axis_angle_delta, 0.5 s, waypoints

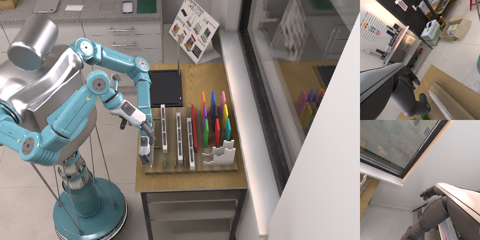R 538 -73 580, 0 0 -100, 100 0 0, 96, tips 15 -12 123, 21 106 124, 4 106 125. L 416 135 100, 14 14 -98, -35 93 8, 14, tips 17 -25 106, 17 -66 108, 6 -43 74. Base. Camera 1011 -653 1466, -31 59 -75, 88 47 0

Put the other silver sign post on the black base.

right position: 0.0 0.0 0.0
left position: -2.4 5.3 -1.9; rotation: -0.03 0.12 -0.99 33.6; gripper: 1.2; thumb: 0.0 -0.3 0.0; index: 0.0 0.0 0.0; middle: 0.0 0.0 -0.1
base: 0.0 0.0 0.0
